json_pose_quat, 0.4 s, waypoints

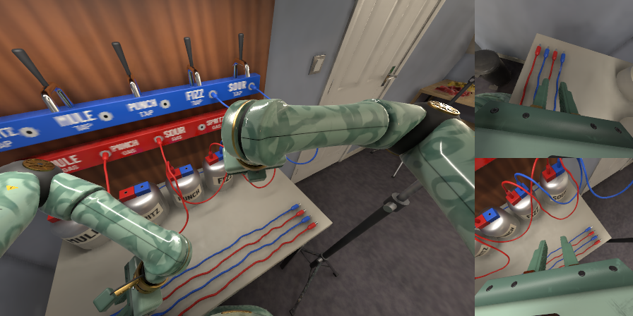R 405 -41 317, 49 -6 -87, 9 -99 11, 27. L 166 271 100, -35 64 -68, 87 50 3, 21. Base. Camera 136 -1 614, 72 -1 -69, -2 -100 0
{"right": {"position": [0.405, -0.041, 0.317], "rotation": [0.044, 0.966, 0.057, 0.250], "gripper": 0.027}, "left": {"position": [0.166, 0.271, 0.100], "rotation": [0.338, -0.455, -0.797, -0.210], "gripper": 0.021}, "base": [0.000, 0.000, 0.000]}

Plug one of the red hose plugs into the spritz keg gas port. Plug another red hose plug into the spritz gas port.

{"right": {"position": [0.353, -0.072, 0.277], "rotation": [0.069, 0.978, -0.080, 0.183]}, "left": {"position": [0.115, 0.347, 0.059], "rotation": [0.370, -0.466, -0.770, -0.231]}}
